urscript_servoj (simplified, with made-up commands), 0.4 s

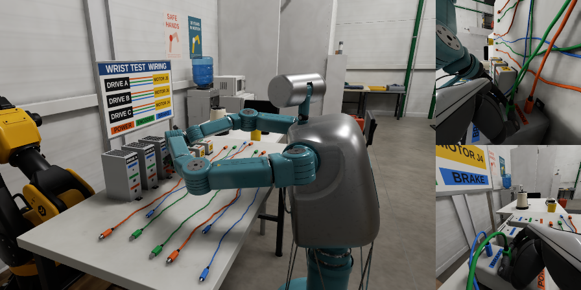R joints 114 2 -105 58 47 -92 160, 766 -116 83, 71 2 -71, 6 -100 3, 4, tips 19 34 107, 18 60 109, 6 45 63. L joints 98 24 -72 75 80 -49 -60, 726 43 77, 67 -3 -74, 5 100 1, 4, tips 20 -34 107, 18 -59 109, 6 -45 63. Torso joints 141. Base. Camera 34 1039 530, 38 -87 -30, -92 -40 -2
right: servoj([1.9824, 0.0357, -1.8304, 1.0134, 0.8247, -1.6091, 2.7853])
right: rq_move(245)
right: set_thumb([0.019, 0.034, 0.107])
right: set_index([0.018, 0.060, 0.109])
right: set_middle([0.006, 0.045, 0.063])
left: servoj([1.7152, 0.4226, -1.2530, 1.3174, 1.4049, -0.8471, -1.0432])
left: rq_move(245)
left: set_thumb([0.020, -0.034, 0.107])
left: set_index([0.018, -0.059, 0.109])
left: set_middle([0.006, -0.045, 0.063])
set_torso([0.141])
set_base([0.000, 0.000, 0.0000])

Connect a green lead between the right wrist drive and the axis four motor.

right: servoj([1.9763, 0.0352, -1.8299, 1.0115, 0.8207, -1.6057, 2.7878])
right: rq_move(242)
right: set_thumb([0.019, 0.033, 0.107])
right: set_index([0.018, 0.061, 0.109])
left: servoj([1.7144, 0.4140, -1.2504, 1.2972, 1.4116, -0.8475, -1.0570])
left: rq_move(241)
left: set_thumb([0.017, -0.027, 0.106])
left: set_index([0.017, -0.066, 0.107])
left: set_middle([0.006, -0.045, 0.071])
set_base([0.000, 0.000, 0.0002])
